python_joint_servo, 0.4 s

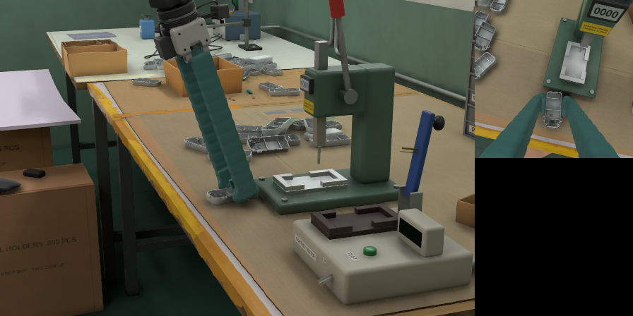R joints -15 26 96 -4 40 -169, 971 231 783, 31 4 -95, 12 -99 0, 40. Torso joints 170. Camera 605 -979 1220, 28 91 -30, 96 -29 -1
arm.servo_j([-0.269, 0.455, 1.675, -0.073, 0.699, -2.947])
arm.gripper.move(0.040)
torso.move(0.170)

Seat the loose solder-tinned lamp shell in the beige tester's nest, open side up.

arm.servo_j([-0.269, 0.457, 1.678, -0.073, 0.694, -2.946])
arm.gripper.move(0.037)
torso.move(0.182)
